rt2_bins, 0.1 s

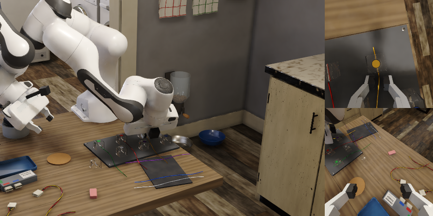R 345 -66 1072, 61 47 -64, 62 -79 1, 80. L 362 359 915, -45 15 -88, 31 95 0, 15. Camera 1770 -832 1823, -68 61 -40, 65 76 4

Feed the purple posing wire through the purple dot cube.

0 128 128 128 128 128 128 0 129 128 131 128 128 126 208
